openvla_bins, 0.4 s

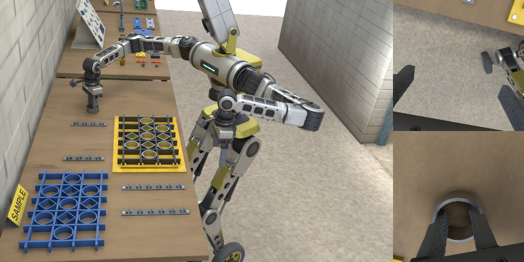R -481 -108 1982, -10 86 51, -62 -45 65, 28. L 79 77 1512, -10 86 51, -14 -52 84, 110. Base. Camera 975, 10 -86 -51

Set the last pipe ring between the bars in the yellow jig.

130 111 118 128 128 128 72 128 128 128 128 128 128 255 128 128 128
